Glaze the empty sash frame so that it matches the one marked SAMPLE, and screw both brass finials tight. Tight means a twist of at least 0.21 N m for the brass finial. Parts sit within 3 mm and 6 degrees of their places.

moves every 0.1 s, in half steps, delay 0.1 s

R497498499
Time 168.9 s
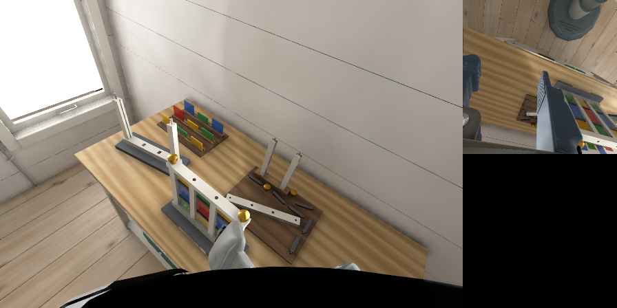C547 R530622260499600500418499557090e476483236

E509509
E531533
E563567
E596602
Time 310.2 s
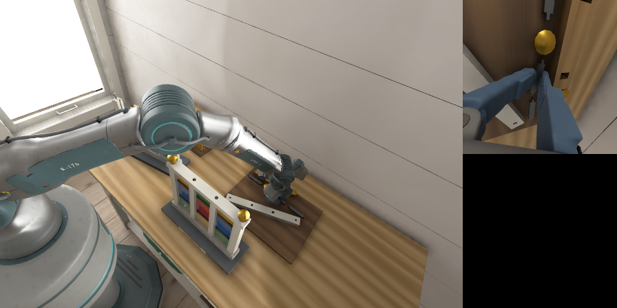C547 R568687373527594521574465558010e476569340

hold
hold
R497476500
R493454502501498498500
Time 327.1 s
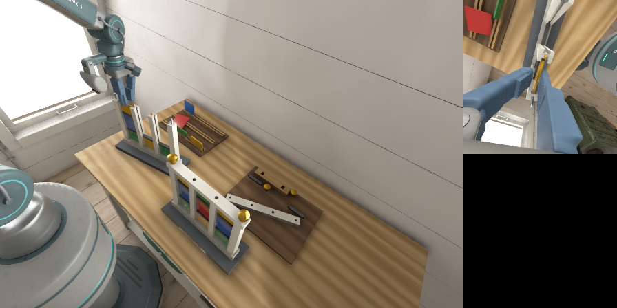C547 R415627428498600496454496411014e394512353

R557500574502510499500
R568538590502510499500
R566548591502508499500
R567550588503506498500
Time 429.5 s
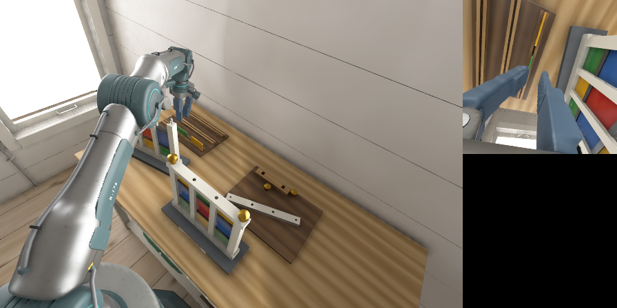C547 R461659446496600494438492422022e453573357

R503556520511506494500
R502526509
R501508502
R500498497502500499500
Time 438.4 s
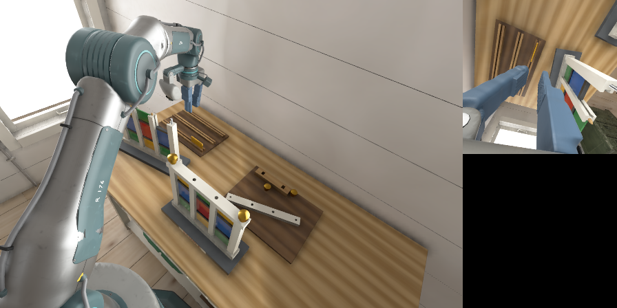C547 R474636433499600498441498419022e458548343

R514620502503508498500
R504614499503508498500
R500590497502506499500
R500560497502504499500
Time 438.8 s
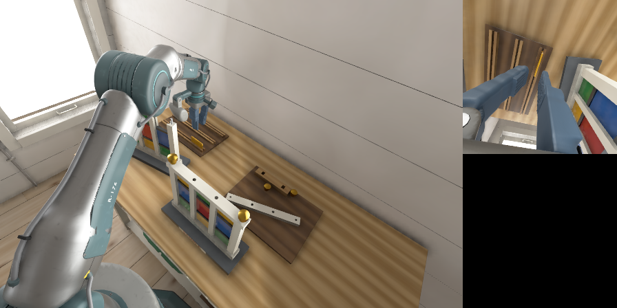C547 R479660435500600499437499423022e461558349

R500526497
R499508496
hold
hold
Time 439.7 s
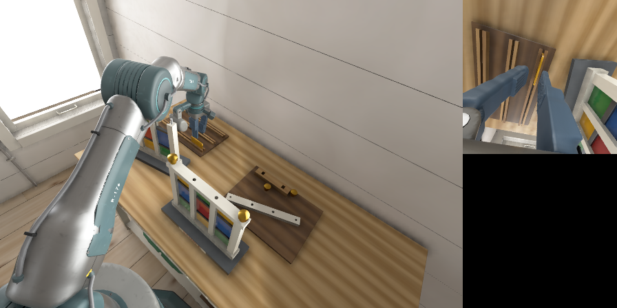C547 R479670435500600500435500424022e461562351

R502544499
R502542499
R503532500
R502516499
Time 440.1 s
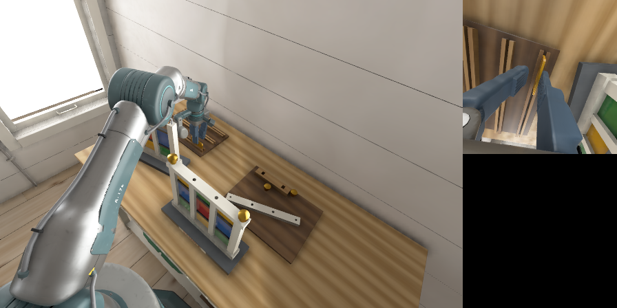C547 R479679435500600500435500424022e461568353

R500504497
hold
R500496497501500502484
R500496497
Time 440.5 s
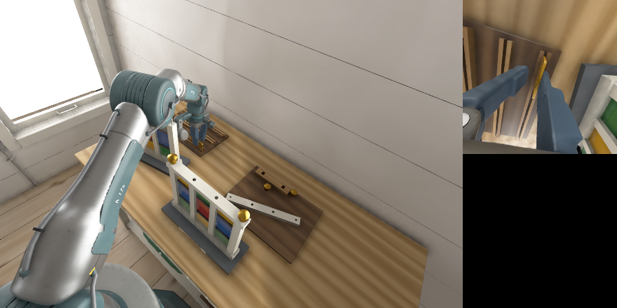C547 R479681435500600500435500424022e461569354

hold
hold
hold
hold
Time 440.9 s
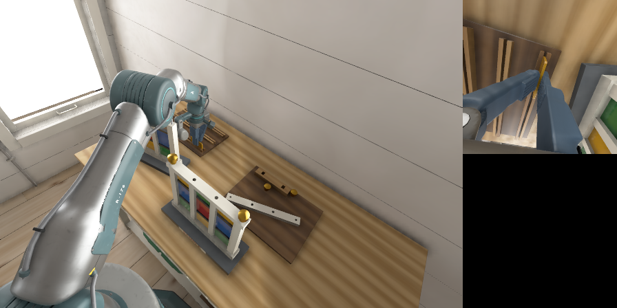C547 R479681435500600500435500424003e462569354

R500496497500500500497
hold
hold
R500474497
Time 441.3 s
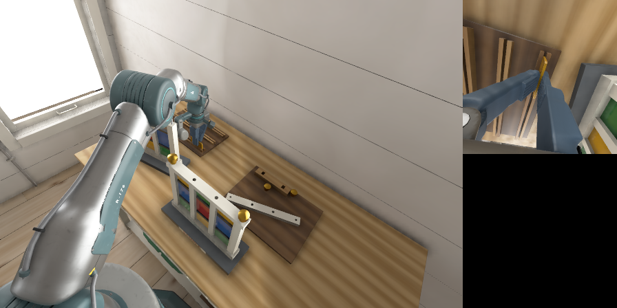C547 R479681435500600500435500424003e462569354

R500448497
R500410497
R499388496
R496372493
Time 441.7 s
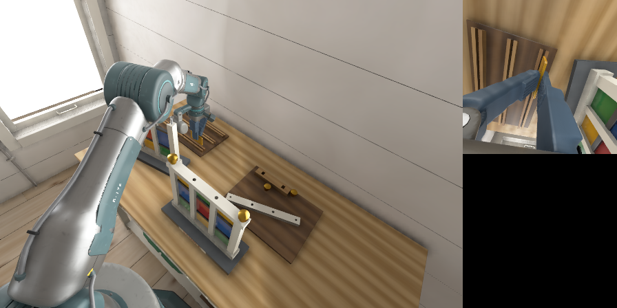C547 R479669435500600500435500424003e461564351

R490370488
R478372477500498500500
R466376466500494500500
R453386453497488500500
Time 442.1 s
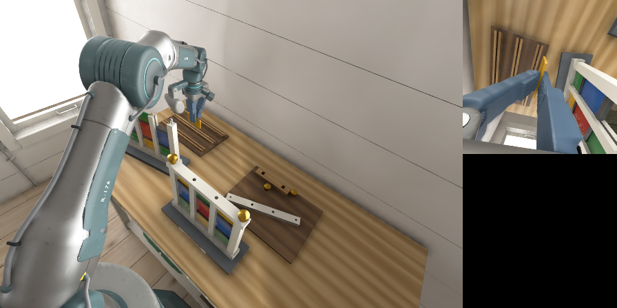C547 R476643432500600501436500423003e459550344

R444394445496484501500
R435406436497482502500
R429412431497482502500
R426418427497482502500
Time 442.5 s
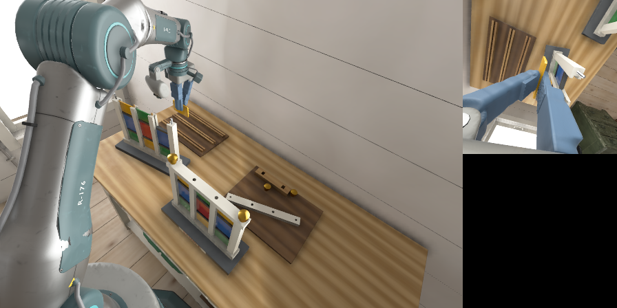C547 R464623421499600500445499417003e453534332

R429430434497482502500
R450470451497486502500
R472510470
R489522488
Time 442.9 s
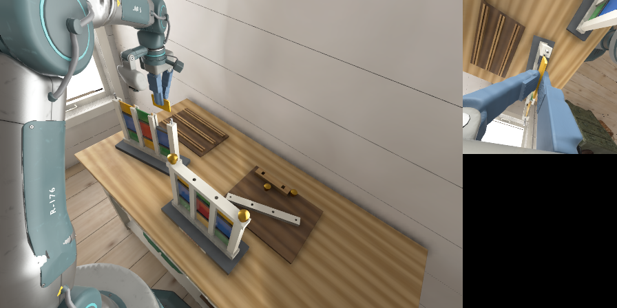C547 R452613410499600498454498411003e446523320

hold
hold
hold
hold
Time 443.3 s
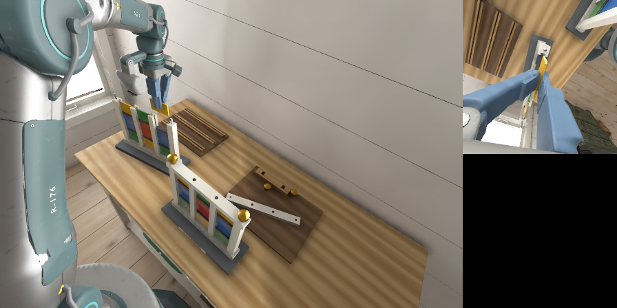C547 R451615409498600497454497411003e446523320

R501512497
R500526496
R500534496
R500530496
R500528496
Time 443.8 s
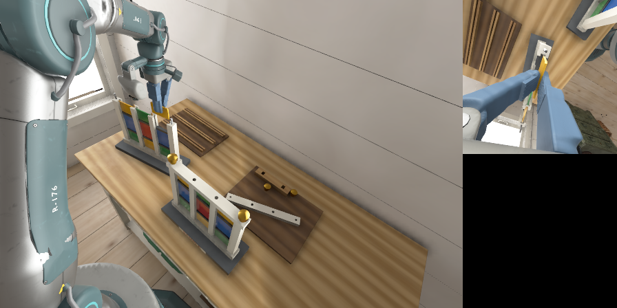C547 R451620409498600497454497411003e446524321

R501530497
R501538497
R501546497
R501542497
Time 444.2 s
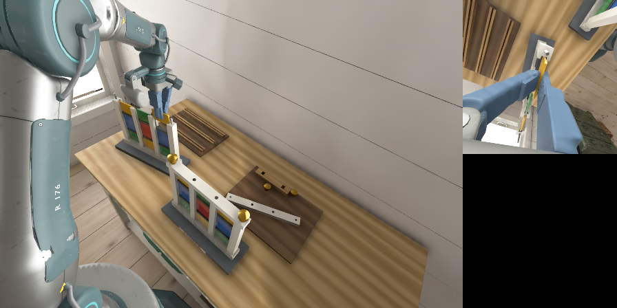C547 R451627409498600497454497411003e446525323

R501532497
R500516496
hold
hold
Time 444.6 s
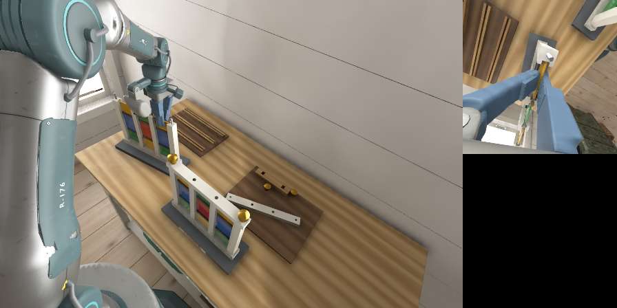C547 R451634409498600497454497411003e446527325

hold
R501496497500500500508
hold
hold
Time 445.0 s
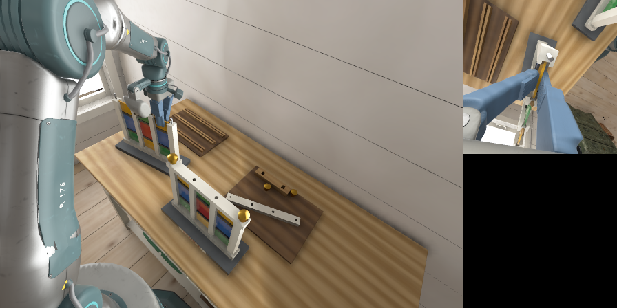C547 R451634409498600497454497411012e446527325

hold
hold
hold
R500480496
R499458494
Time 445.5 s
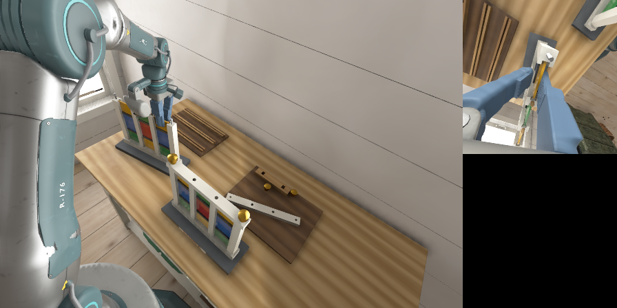C547 R451634409498600497454497411014e446527325

R503426492
R512410489500498500528
R543418473500496500500
R572450456500496500500
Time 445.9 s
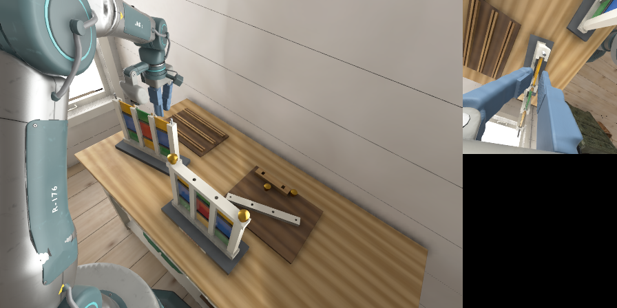C547 R452620408498600498455497411014e446524321

R593496445500496500500
R597532443502496499500
R596552445501496497500
R595556444499496498500
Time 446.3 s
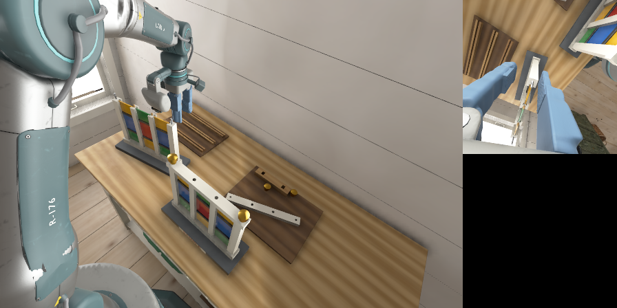C547 R471621398498600499458498409042e452519313

R595556443499496498500
R597556443501496497500
R597554442501496497500
R597554442
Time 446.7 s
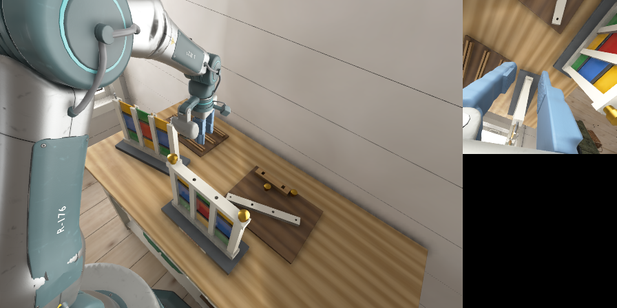C547 R490633387499600499460498408042e460519311

R596556444499496498500
R596556444501496497500
R595554443501496497500
R595554442
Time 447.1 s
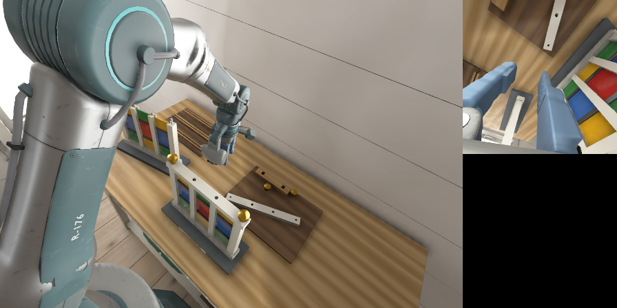C547 R510644375499600499463499407042e470522310

R594556445501496497500
R595556446
R594556445499496498500
R595554445
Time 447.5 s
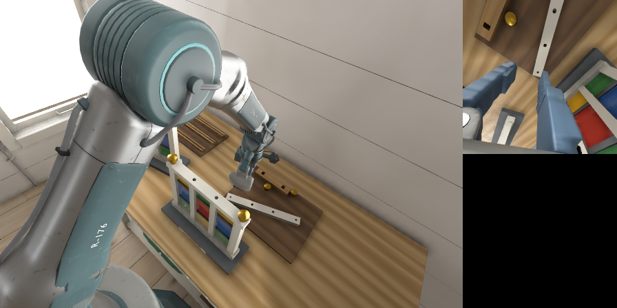C547 R529656364499600500465499406042e482527310

R590558450501496497500
R577562455
R549556470501498497500
R521546486499498498500
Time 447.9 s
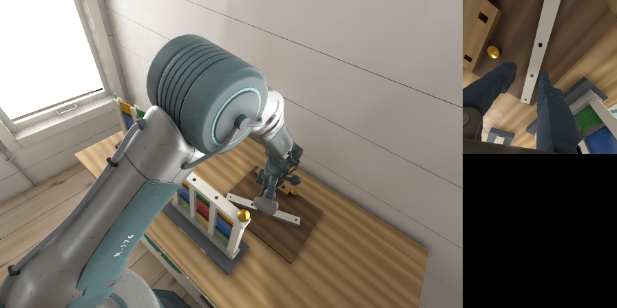C547 R546669354499600500467500406042e496535310

R504524499
R498508501
hold
hold
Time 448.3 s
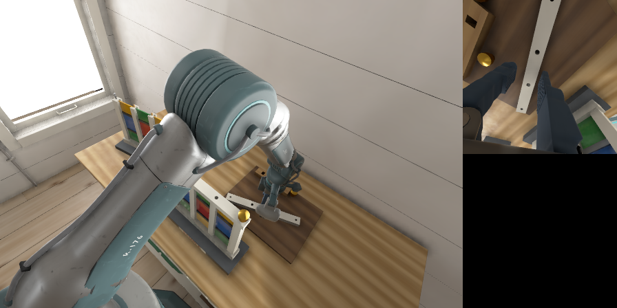C547 R548674354499600500468500405042e499539311

hold
hold
R497498503
hold
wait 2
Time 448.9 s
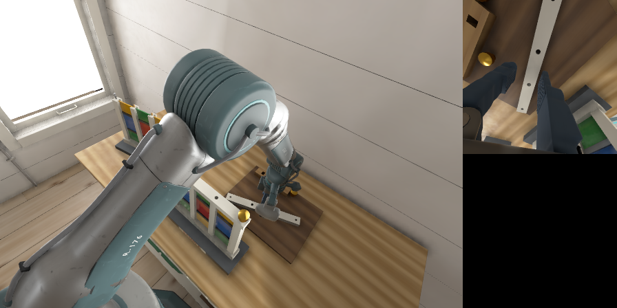C547 R547674354499600500468500405042e499539311

R496512499
R496528499
R494542500
R496546499
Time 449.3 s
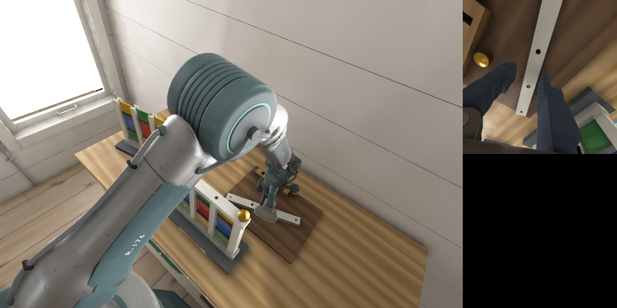C547 R547678354499600500468500405042e500540312

R498540501
R498532501
R498516501
hold
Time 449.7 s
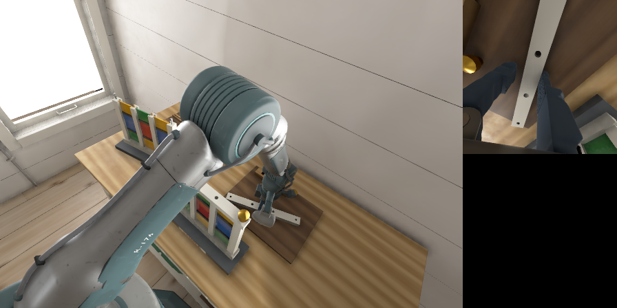C547 R547686354499600500468500405042e503545315

hold
R499496498501500497460
R500498500499500498460
R498498501500500500460
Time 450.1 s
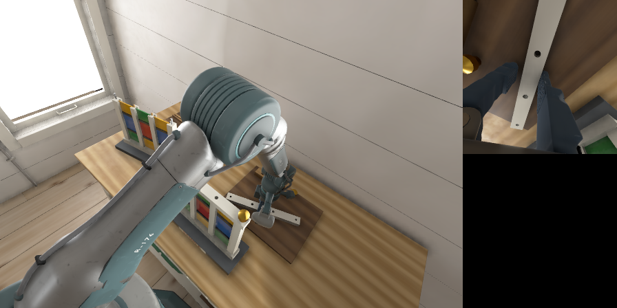C547 R547686354500600500468500405032e503546315

hold
hold
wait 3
R496476499
R490452501500502500500
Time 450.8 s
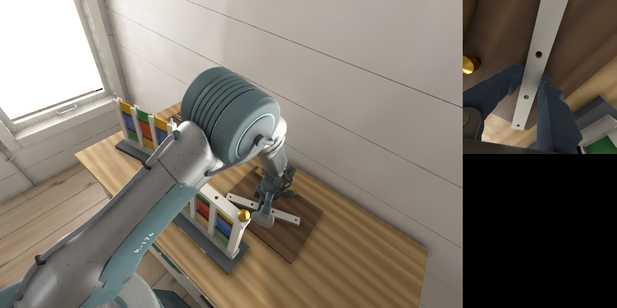C547 R547686355500600500468500405029e503546316

R477420508
R464400512500502500500
R455386516500502500500
R453382517
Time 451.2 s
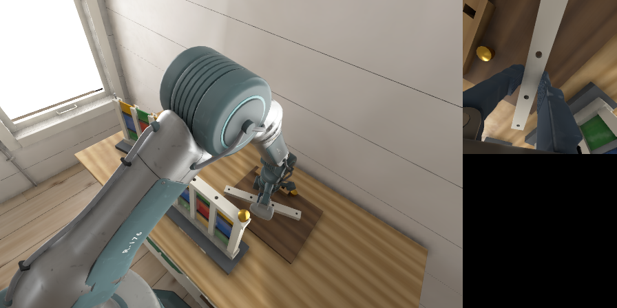C547 R543673356500600500467500406029e496537312

R453382517501504502500
R453384517
R446388520499504503500
R437392526
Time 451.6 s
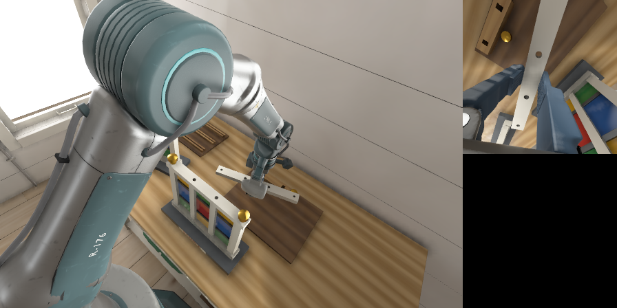C547 R534649359500600501465501406029e483524305

R427400534500502500500
R420410538500502500500
R410424544501504502500
R404438551501504502500
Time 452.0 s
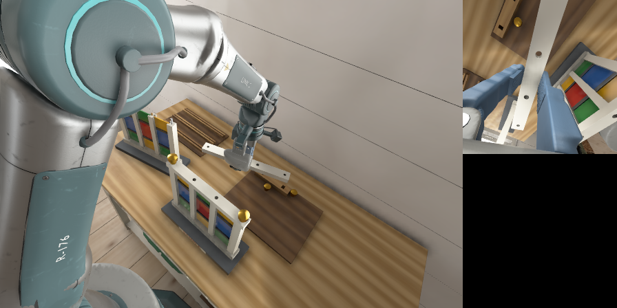C547 R520629366501600500463500407029e471516299

R397454555501504502500
R392466558
R391476560501502502500
R391482560501502502500
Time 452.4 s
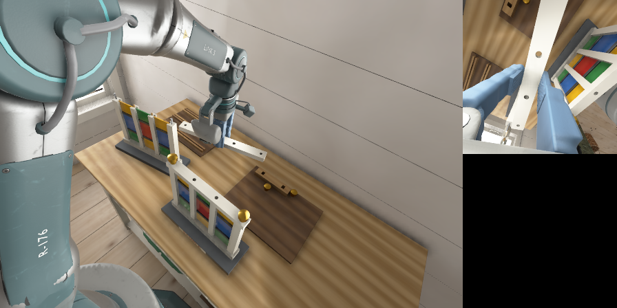C547 R500620377501600500460500408029e461514299

R391488561501504502500
R390490562
R389490561501502502500
R391490561501502502500
